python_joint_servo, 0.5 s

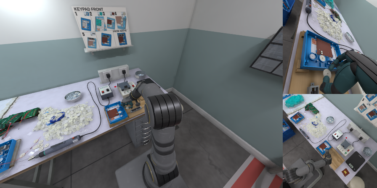R joints 7 9 -10 113 47 53 -95, 460 -13 51, 0 0 -100, 64 77 0, 9, tips 15 23 91, 15 53 92, 5 37 55. Torso joints 339. Base. Head -29 41. Camera 13 118 580, 66 -37 -66, -49 -87 0
arm.servo_j([0.125, 0.161, -0.179, 1.966, 0.816, 0.917, -1.653])
arm.gripper.move(0.009)
arm.move_thumb(0.015, 0.023, 0.091)
arm.move_index(0.015, 0.053, 0.092)
arm.move_middle(0.005, 0.037, 0.055)
torso.move(0.339)
base.move(0.000, 0.000, 0.000)
head.move(-0.507, 0.715)

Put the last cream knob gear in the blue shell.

arm.servo_j([0.060, 0.139, -0.105, 2.042, 0.825, 0.900, -1.721])
arm.gripper.move(0.000)
arm.move_thumb(0.015, 0.026, 0.089)
arm.move_index(0.015, 0.049, 0.090)
arm.move_middle(0.005, 0.037, 0.056)
